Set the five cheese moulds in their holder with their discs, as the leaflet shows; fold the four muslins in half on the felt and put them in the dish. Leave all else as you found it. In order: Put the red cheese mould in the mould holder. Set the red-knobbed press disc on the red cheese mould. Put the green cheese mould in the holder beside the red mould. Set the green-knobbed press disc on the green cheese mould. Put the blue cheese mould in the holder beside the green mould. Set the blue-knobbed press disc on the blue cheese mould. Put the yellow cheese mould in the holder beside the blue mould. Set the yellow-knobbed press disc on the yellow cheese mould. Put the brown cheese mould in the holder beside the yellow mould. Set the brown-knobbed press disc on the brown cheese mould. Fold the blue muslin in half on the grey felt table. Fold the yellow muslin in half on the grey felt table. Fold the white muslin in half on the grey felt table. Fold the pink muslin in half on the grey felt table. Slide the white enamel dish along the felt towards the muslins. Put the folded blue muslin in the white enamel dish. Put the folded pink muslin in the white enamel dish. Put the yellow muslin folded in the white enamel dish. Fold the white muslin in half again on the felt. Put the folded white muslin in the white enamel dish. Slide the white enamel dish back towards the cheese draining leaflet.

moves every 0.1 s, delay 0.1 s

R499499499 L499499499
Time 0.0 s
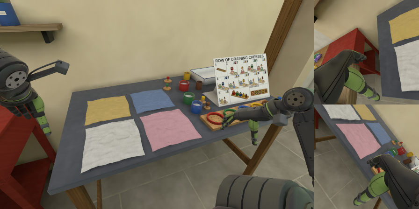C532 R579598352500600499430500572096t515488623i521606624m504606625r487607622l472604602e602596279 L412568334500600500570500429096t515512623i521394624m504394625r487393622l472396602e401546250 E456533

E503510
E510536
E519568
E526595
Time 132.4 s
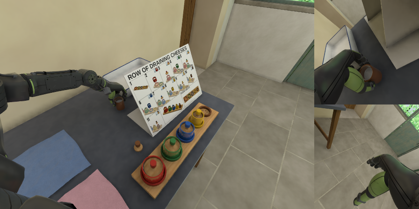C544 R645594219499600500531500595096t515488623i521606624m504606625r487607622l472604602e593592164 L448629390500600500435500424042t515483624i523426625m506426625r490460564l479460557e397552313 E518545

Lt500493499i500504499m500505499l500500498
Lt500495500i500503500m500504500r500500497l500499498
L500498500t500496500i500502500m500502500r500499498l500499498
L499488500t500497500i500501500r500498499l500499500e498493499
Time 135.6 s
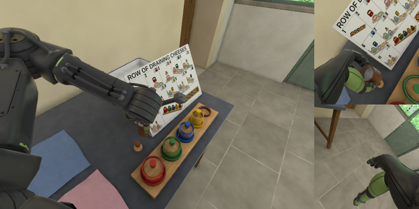C544 R645594219499600500531500595096t515488623i521606624m504606625r487607622l472604602e593592164 L489602333500600500536500407044t516485625i524426625m507426626r490459565l479460558e427533327 E518545

L544488518500509499500e532494504
L542492519500509499500e530496503
L540496520500509499500
L538498523500508500500
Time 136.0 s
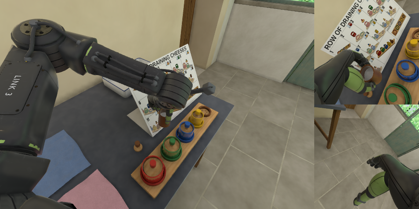C544 R645594219499600500531500595096t515488623i521606624m504606625r487607622l472604602e593592164 L508597340500600500523500403044t516485625i524426625m507426626r490459565l479460558e441531330 E518545

L537497526500508500500
L537498529501508499500
L536498531501508499500
L535499531501507499500e528504498
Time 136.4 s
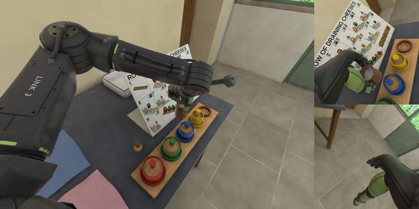C544 R645594219499600500531500595096t515488623i521606624m504606625r487607622l472604602e592592164 L525596351499600500511500401044t516485625i524426625m507426626r490459565l479460558e453532330 E518545

L536499531501507499500
L537499530501508499500
L537501529500508499500
L537506530501508499500
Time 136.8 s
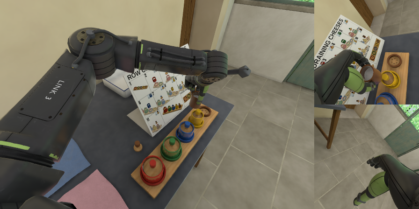C544 R645594219499600500531500595096t515488623i521606624m504606625r487607622l472604602e592592164 L542596364500600500500500400044t516485625i524426625m507426626r490459565l479460558e466535329 E518545

L537512529501508499500
L528520522501507499500e533530491
L517527514501505500500e522535493
L506529508e510532494
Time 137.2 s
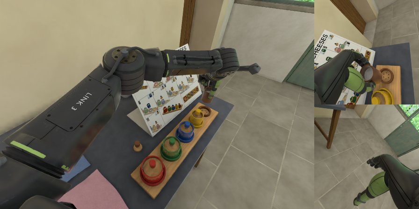C544 R645594219499600500531500595096t515488623i521606624m504606625r487607622l472604602e592592164 L557601375500600499489499401044t516485625i524426625m507426626r490459565l479460558e481545325 E518545

L501526503501501499500e504526497
L499516501
hold
hold
